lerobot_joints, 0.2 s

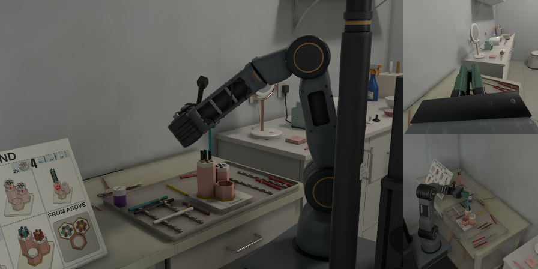R joints -32 4 124 -90 101 127, 428 10 299, 39 -91 11, -92 -39 0, 9. Torso joints 333. Base. Camera -386 956 537, 65 -72 -25, -75 -66 -2
{"j1.pos": -31.7, "j2.pos": 4.0, "j3.pos": 123.8, "j4.pos": -89.7, "j5.pos": 100.7, "j6.pos": 127.1, "grip.pos": 9, "t1.pos": 332.5, "forward.pos": 0.0, "left.pos": 0.0, "turn_left.pos": 0.0}

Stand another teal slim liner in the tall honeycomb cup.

{"j1.pos": -31.5, "j2.pos": 6.2, "j3.pos": 125.4, "j4.pos": -89.4, "j5.pos": 100.7, "j6.pos": 131.0, "grip.pos": 7, "t1.pos": 332.5, "forward.pos": -0.2, "left.pos": 0.0, "turn_left.pos": 0.0}
